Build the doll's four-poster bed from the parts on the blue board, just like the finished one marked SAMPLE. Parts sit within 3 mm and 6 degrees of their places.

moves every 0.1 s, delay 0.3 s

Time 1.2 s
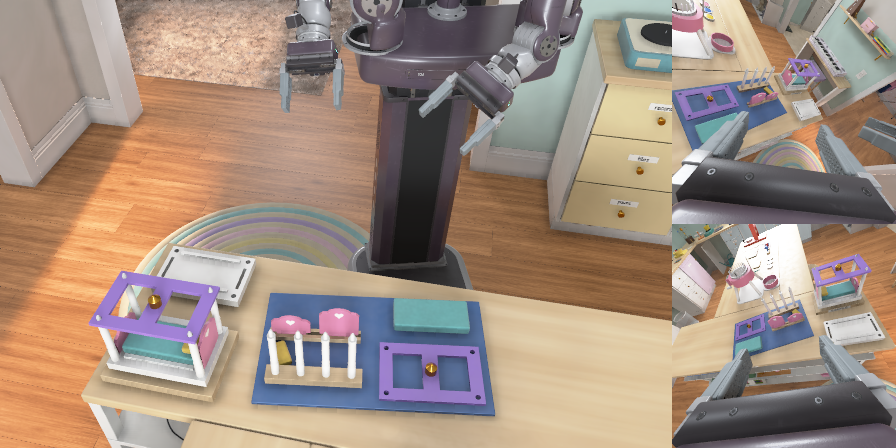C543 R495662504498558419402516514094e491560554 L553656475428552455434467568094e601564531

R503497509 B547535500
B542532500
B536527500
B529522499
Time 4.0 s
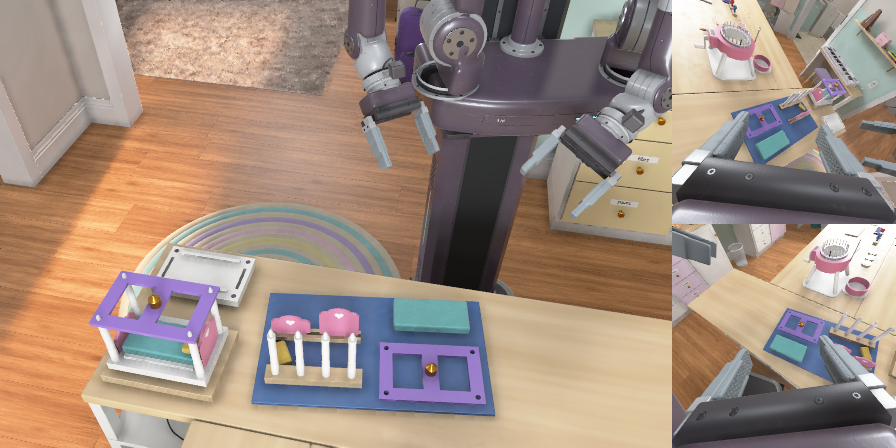C543 R539665470538565435417495445094e525559512 L589656436429552453433467566094e638563492

R497510520500467510500 L507500495500497500500
R493511520500467510500 L508501495500497500500
R489512519500467510500 L509501495500497499500
R485512518499467510500 L509500496500497499500
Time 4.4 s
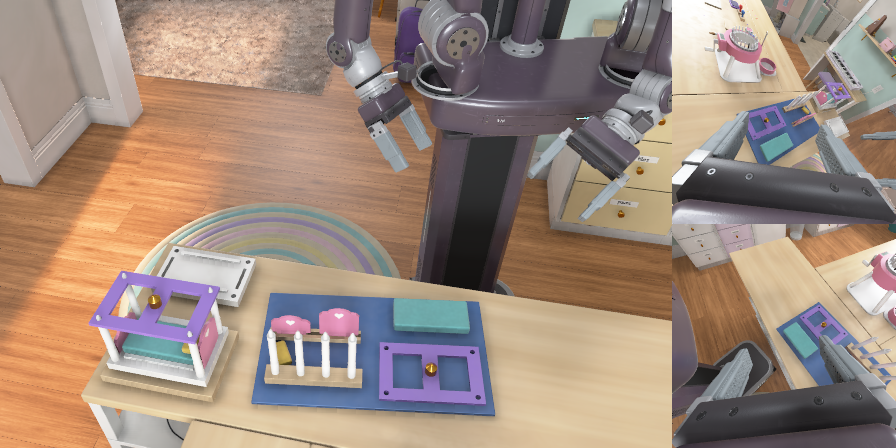C543 R541669478555573458454484413094e522560508 L592656434431552450430467563094e639563492

R482512518499466510500 L509500495500496500500
R479511516499466509500 L509500495500496500500
R476511513499466509500 L510500495500496500500
R472511510499466509500 L510500495500496500500
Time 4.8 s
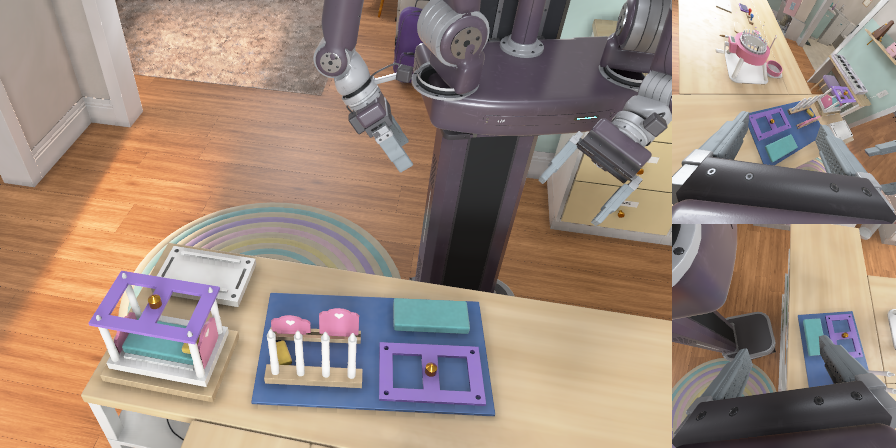C543 R537674485557581485504479402094e520561503 L596656431433552447427467560094e641563492

R470511508499466508500 L510500495500496500500
R468511504499467508500 L511500495500496499500
R467511501498467508500 L511500495500496499500
R465510497498466507500 L511500495499496500500
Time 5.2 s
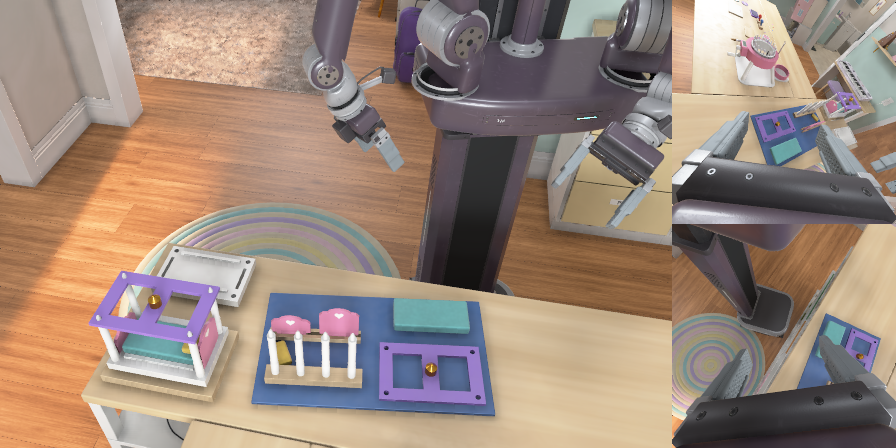C543 R526678490548587510553481418094e518563497 L601656429436552444424467556094e643563492

R464509493498465507500 L511500495499495500500
R465509489499466506500 L511500496500496500500
R464510485499466506500 L512500496500496500500
R465509481499466506500 L511500496500496500500
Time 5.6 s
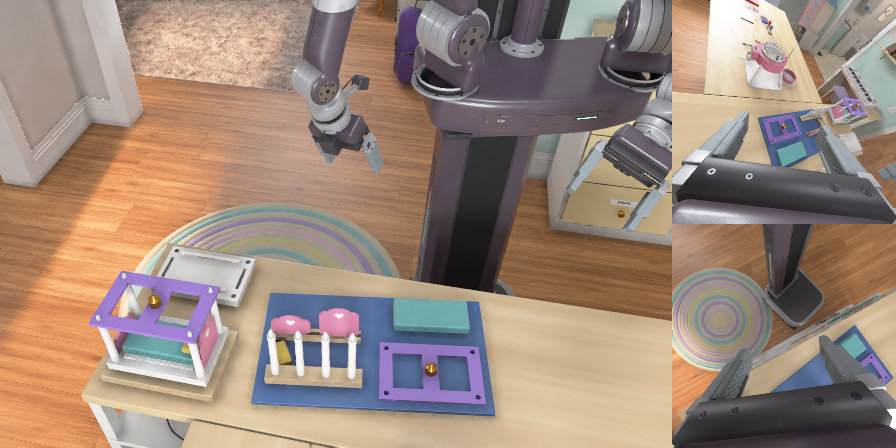C543 R512682490529592527588486454094e517565491 L607656426440552440421467551094e644563491

R467509477499466506500 L511500497500496499500
R469508473499466505500 L510500497500496499500
R471508470499465505500 L510500497500496500500
R473509466499465504500 L510500497500496500500
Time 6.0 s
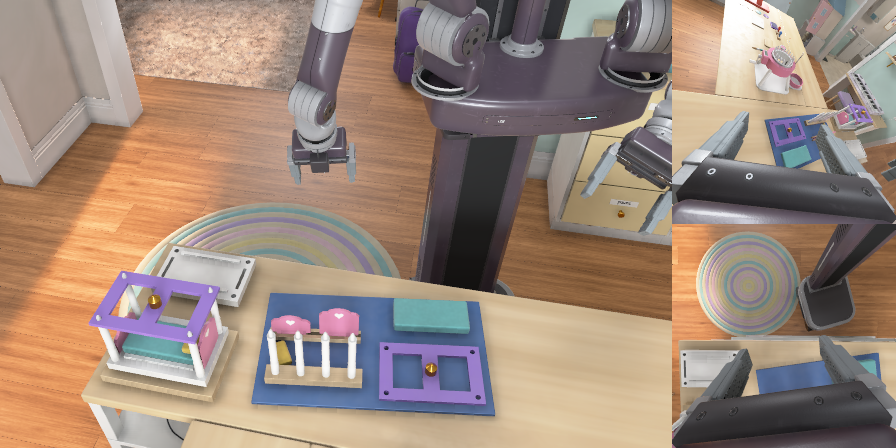C543 R498686483505594534600493504094e516569484 L612656424443552436418467546094e646563491

R476509463500466504500 L510500498500496500500
R479509461500466504500 L509500498500497500500
R483509459500466504500 L508500498500497500500
R488509458500467503500 L508500499499497499500
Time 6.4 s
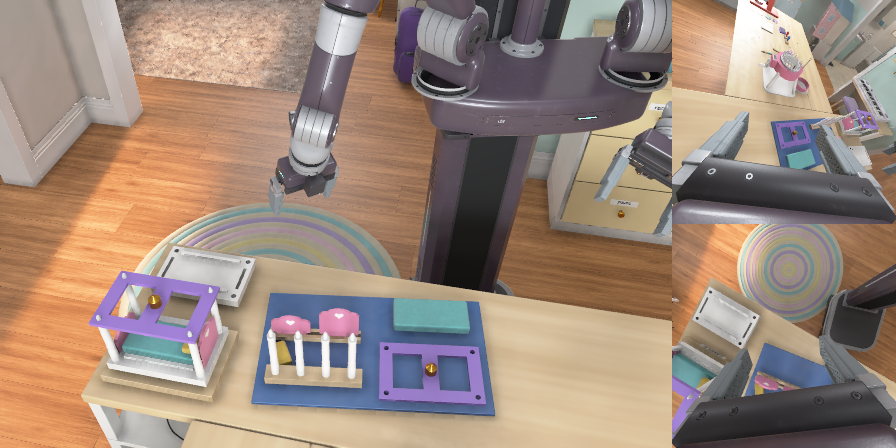C543 R486690469483594530585498552094e516574477 L618656422447552433415467541094e648563492

R491509458500468503500 L508500499499497499500
R494509458501469503500 L507500499500498500500
R498509460501471503500 L506500499500498500500
R500508469500477502500 L504500500500498500500
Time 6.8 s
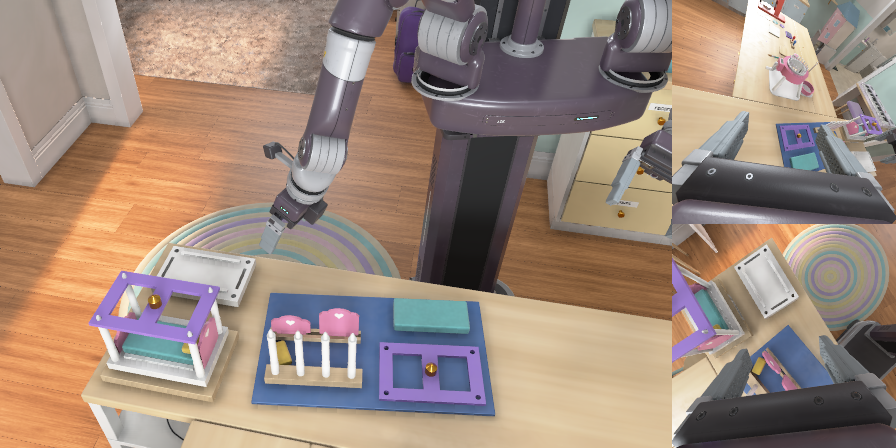C543 R480693451467592519550501587094e518579469 L622656421450552431413468538094e649563492

R501506478500483501500 L504499500500498500500
R501504488500490501500 L503499501
R500502494500495501500 L502500501500499500500
R499502498500498500500
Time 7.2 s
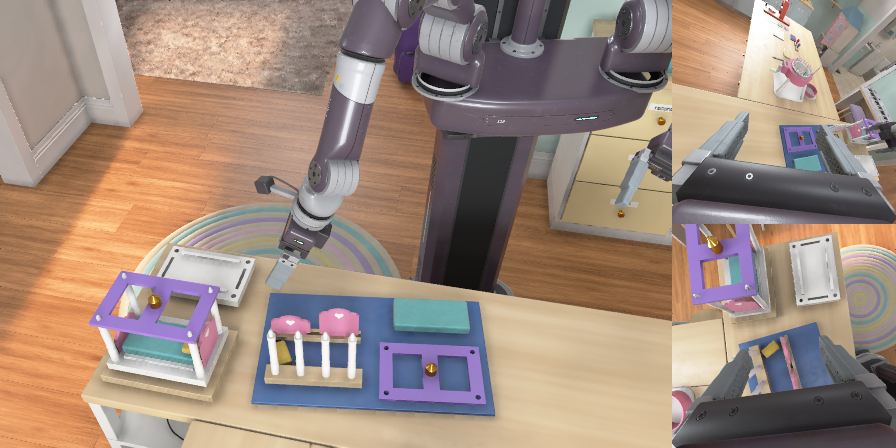C543 R479697435459591506514500599094e520584463 L625656420452552430412467535094e650563492

L500500501500499499500
R499501501499500500500 L499500501
hold
hold
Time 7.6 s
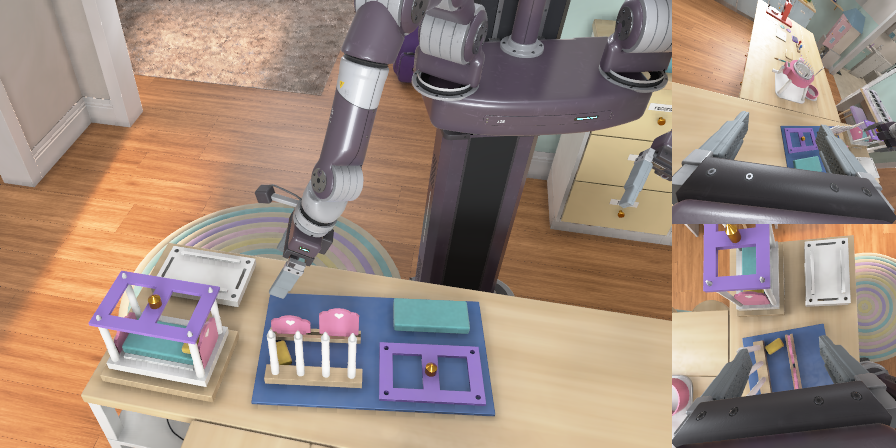C543 R479698432458591503506499600094e521585462 L626656420453552429412467534094e651563492

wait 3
R498501502 L497500502
R498501503
L497500502
hold
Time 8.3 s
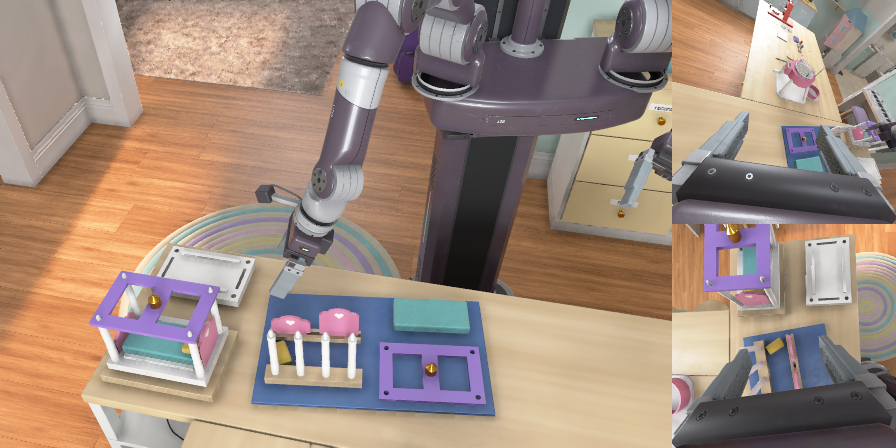C543 R479698432458591502506500600094e521585462 L627656420454553429412468534094e651563492

hold
R498501501
R498503501 L498501502
R499508501e503508496 L498506502e503509493
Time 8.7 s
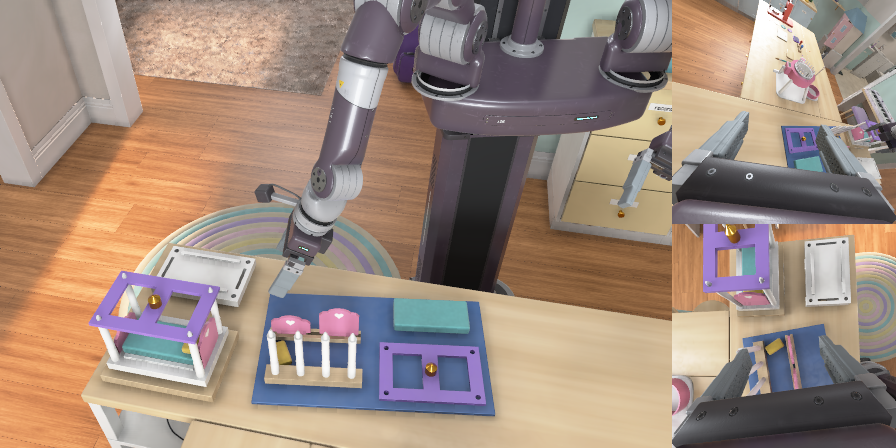C543 R479698433458591502506500600094e521585462 L626656420454553429412468534094e651563492

R499515501e503515496 L498514501e503517492
R499522501e503522495 L498522501e503524490
R499525501e503524495 L498524501e503526490
R499522501e503523496 L498521501e503524493
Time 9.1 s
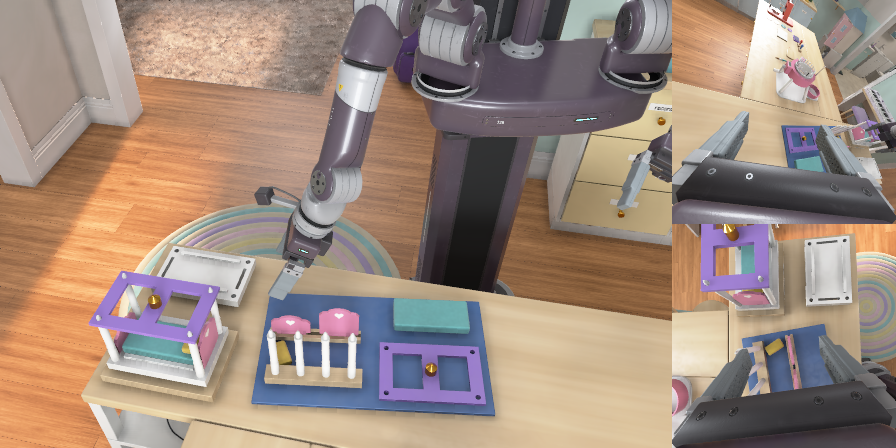C543 R479700433458591502506500600094e521586462 L626658420453553429412468534094e651564492

R499521501e503522497 L499521502e503524494
R499520501e503521497 L499519502e503523495
R499521501e503522496 L498520501e503523494
R499520501e503521497 L498519501e503523494
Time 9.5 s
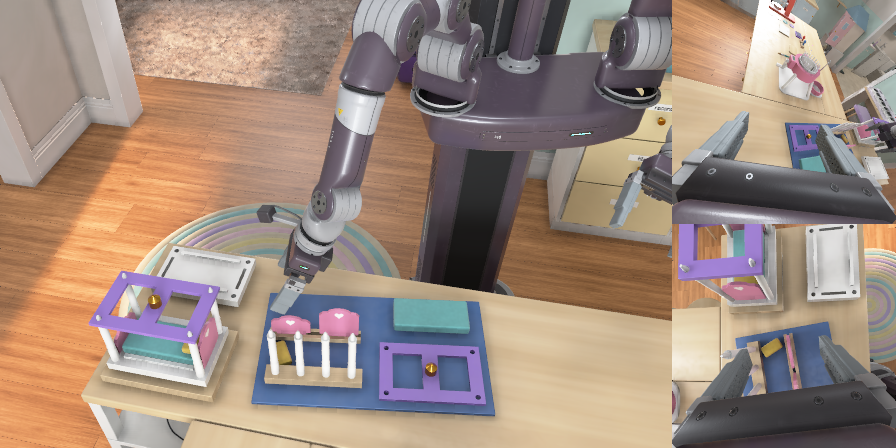C543 R479710433458591502506500600094e521596462 L626668420453553429412467534094e651573491

R499521501e503521497 L498520501e503523494
R499519501e503520497 L498518501e503522496
R499514502e504515498 L498513501e502518499
Re504509499 Le503511500
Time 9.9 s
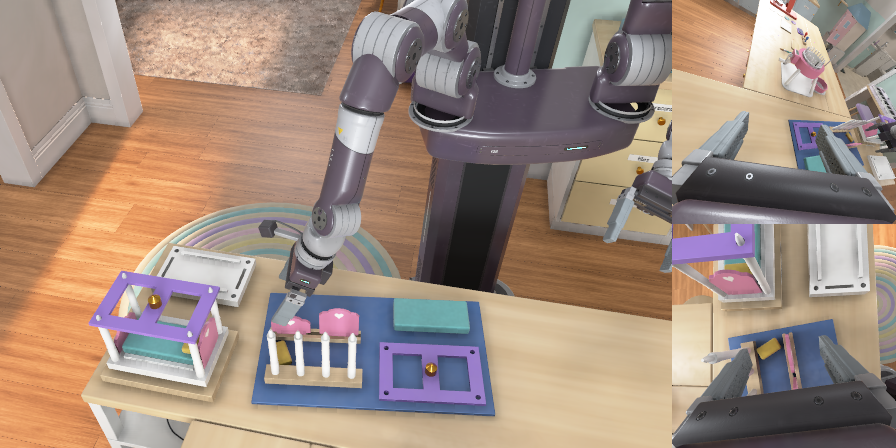C543 R479718433458591502506500600094e521604462 L626677420453553429412467534094e651581490

hold
L499500502
hold
hold
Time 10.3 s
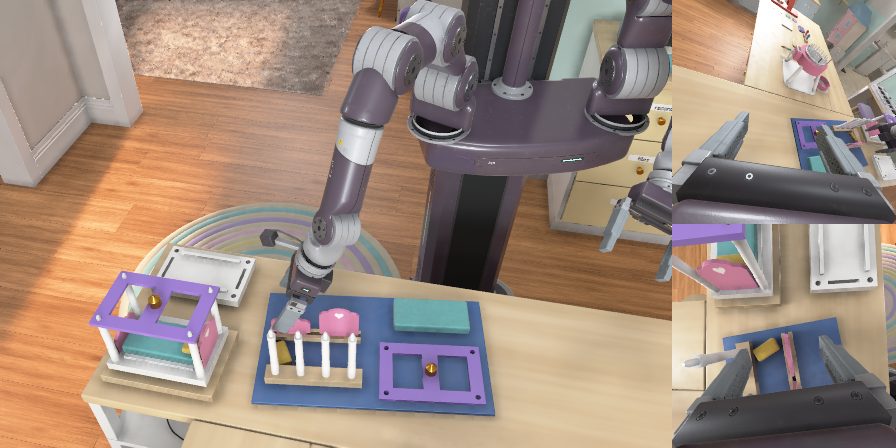C543 R479723433458591502506500600094e521610462 L626681420453553429412468534094e651588492

R502509501501500500460
R504516502501500499460
R503522502501500499460
R502523502500500500476
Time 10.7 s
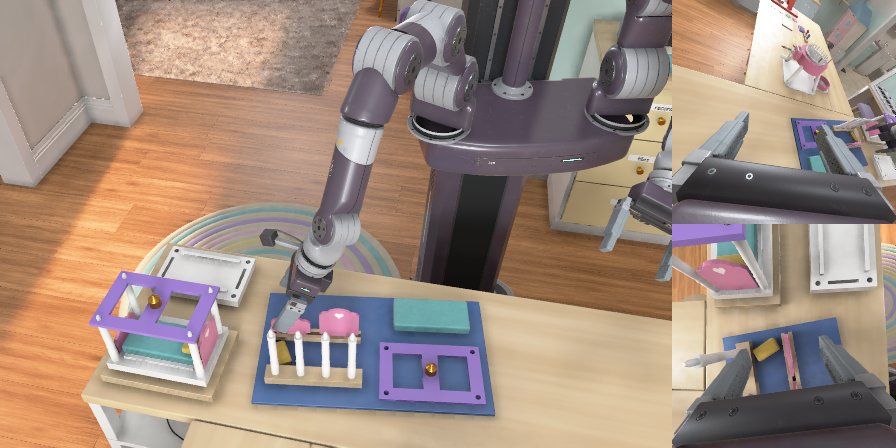C543 R479723433458591502506500600089e521610462 L626681420454553429412468534094e651588492

R500519502
R500513501
R500507501
R499504501
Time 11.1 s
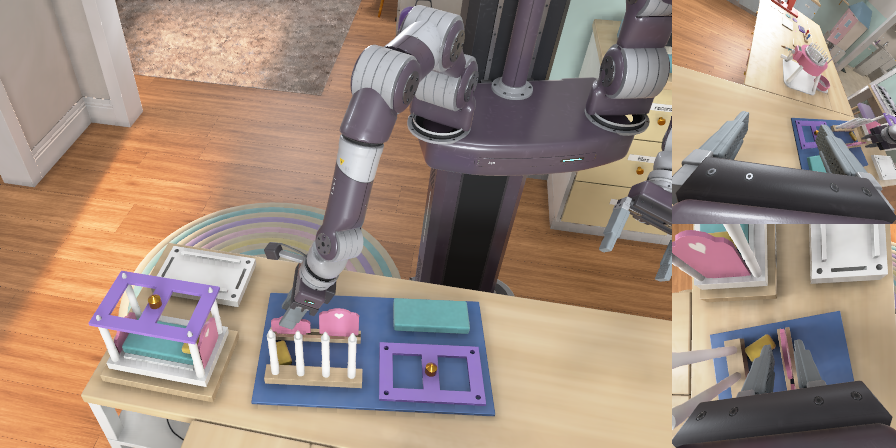C543 R481732433458591504506499600030e521617460 L626681420454553429412468534094e651588492

hold
hold
R499500501500500500470
hold
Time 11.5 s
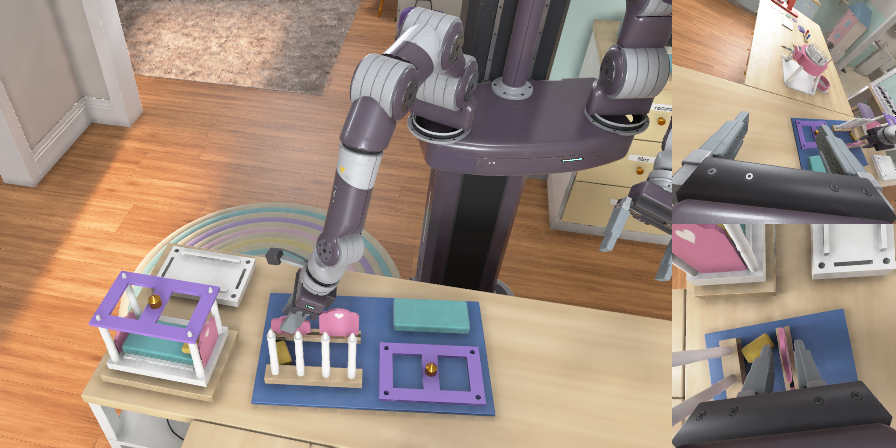C543 R481734433458591504506499600030e520620459 L626681420453553429412468534094e651588492

hold
hold
hold
hold
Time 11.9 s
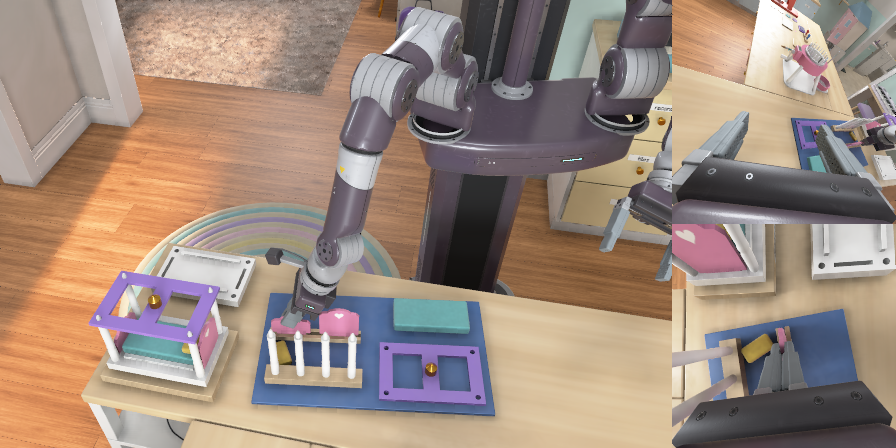C543 R481734433458591504506499600005e520620459 L626681420454553429412468534094e651588492

R499494501
R499486501
R499479501
R498477502500499499500
R491480506500495499500
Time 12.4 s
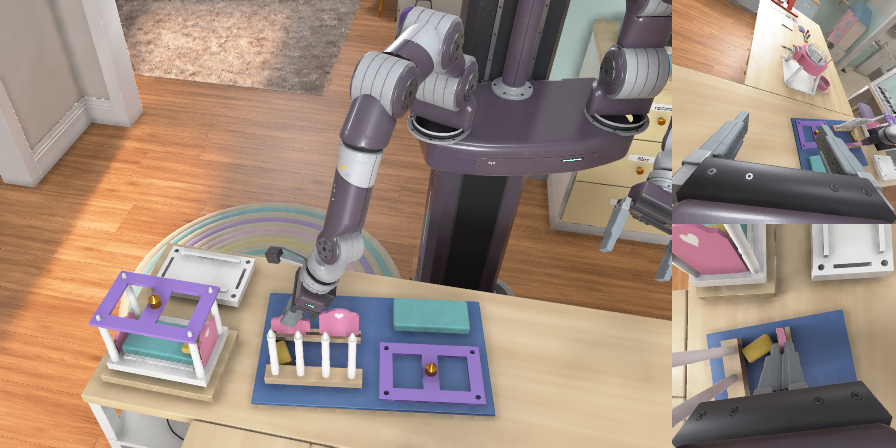C543 R481732433458591504506499600005e520619459 L626681420454553429412468534094e651588492

R481485510500491500500
R472489514500486500500
R467491517500482501500
R465493519500481501500
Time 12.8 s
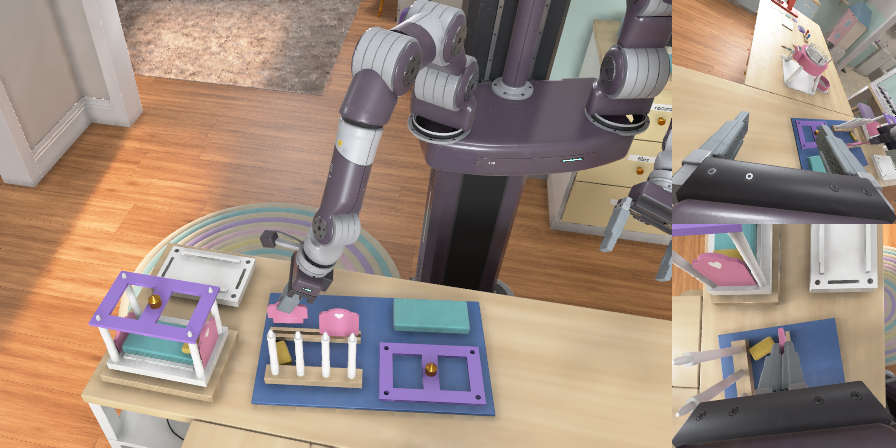C543 R478723434458591501501499600005e521611463 L626681420453553429412467534094e651588492

R466494520500481500500
R466495521500481500500
R466496521500481501500
R466497522500480501500
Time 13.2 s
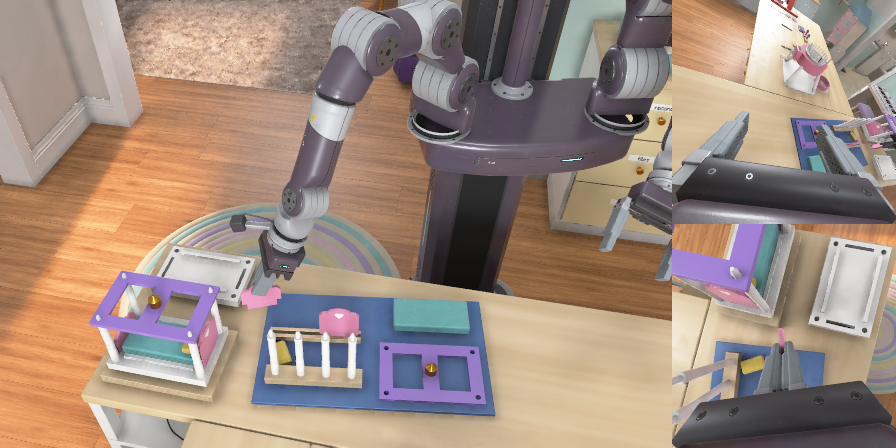C543 R465719441459591490475499597005e513607472 L626681420453553429412467534094e651588492

R467498523500481500500
R467498523500481500500
R467499523500481500500
R467500523500480500500
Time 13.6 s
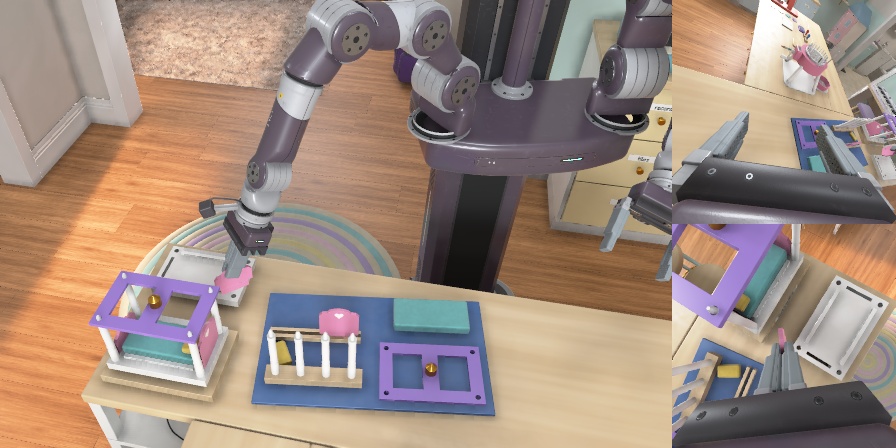C543 R451718450464591479449499586005e504607482 L626681420453553429412467534094e651588492

R467500523499481500500
R466500523499481501500
R466502522500480501500
R466504521501480500500
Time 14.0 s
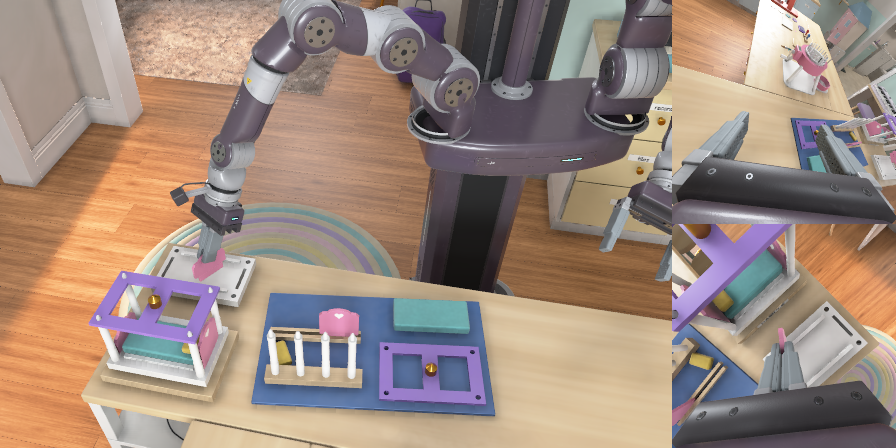C543 R438717459472591469426500568005e492608491 L626681420453553429412467534094e651588492

R466506521500481500500
R467509520500482501500
R469513518500483501500
R477516513500488500500
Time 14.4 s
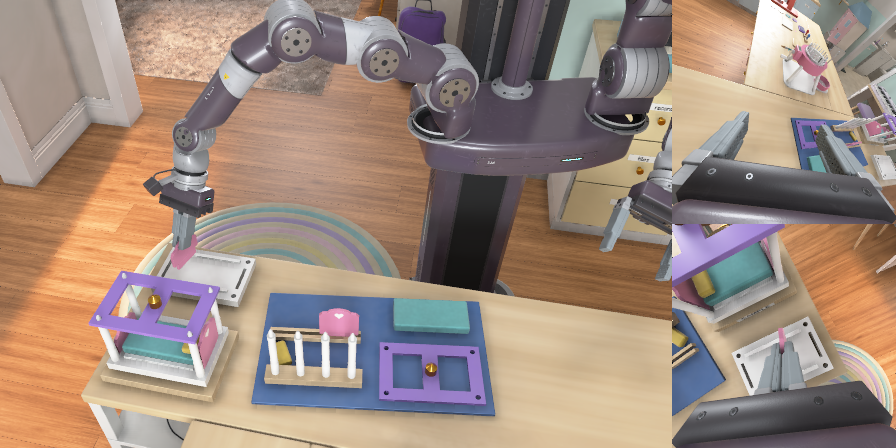C543 R424718468483591462410501543005e483617500 L626681420453553429412467534094e651588492

R485517508500493500500
R492513503
R496508501
R497504500
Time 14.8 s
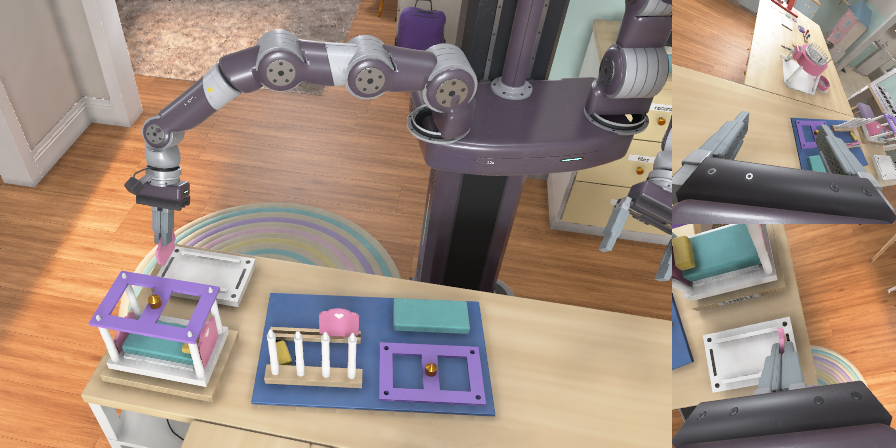C543 R414724475491591459403501523005e477634506 L626681420453553429412468534094e651588492

R498503500
hold
hold
hold
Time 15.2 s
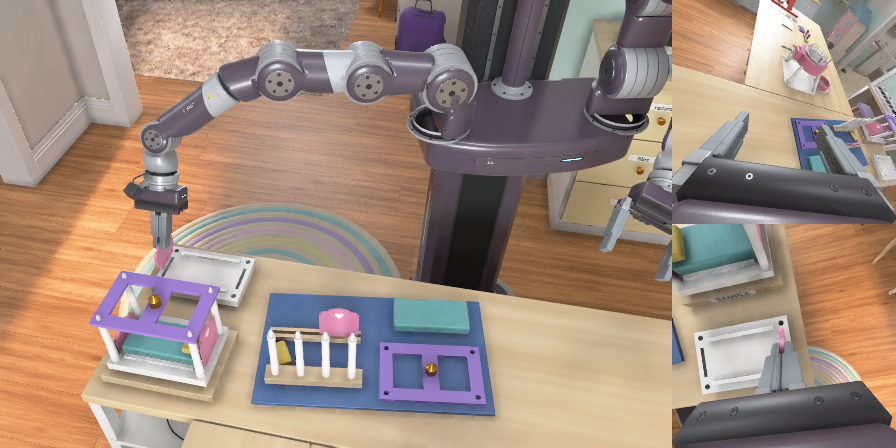C543 R413727475491591459402500522005e476640507 L626681420453553429412467534094e651588492

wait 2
R498503500499499500500
R499504499
R499505498
R498505498
R499505498
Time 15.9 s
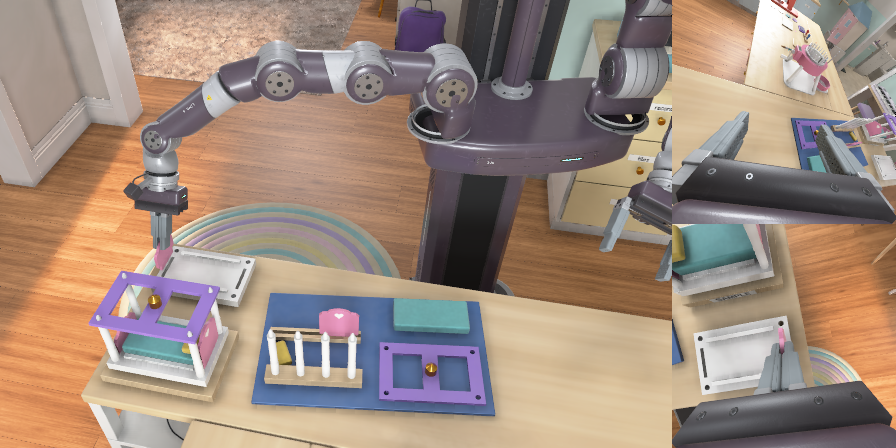C543 R413727475491591459402500521005e476640507 L626681420453553429412468534094e651588492

R499505499
hold
R498504500
hold
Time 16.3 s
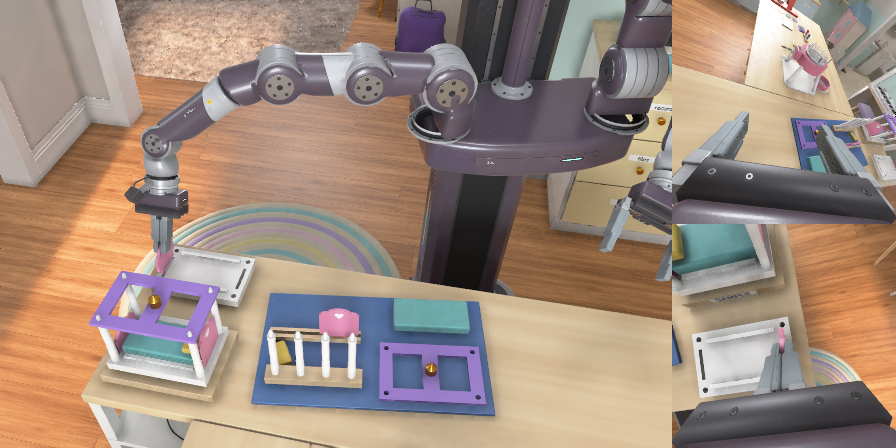C543 R413728474491591459402500521005e476642506 L626681420454553429412468534094e651588492

R498503500
R498503501
R499504501
hold
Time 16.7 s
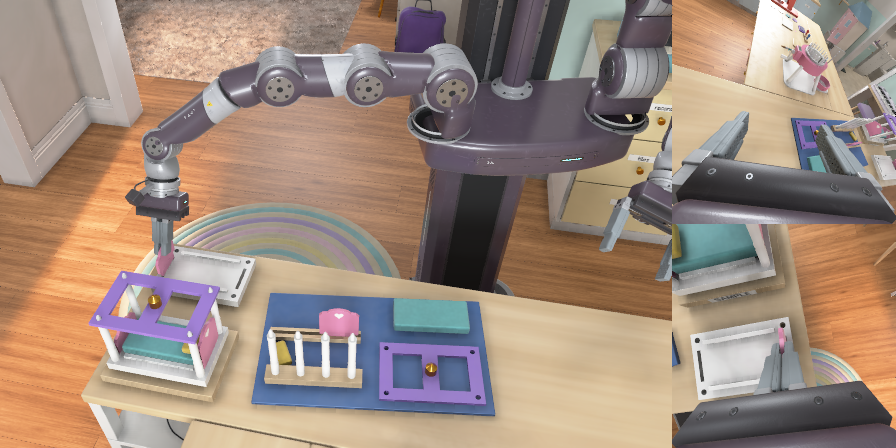C543 R413730473492591459402500521005e476643506 L626681420454553429412468534094e651588492

R498503501
R498506501
R498508500
R498507500
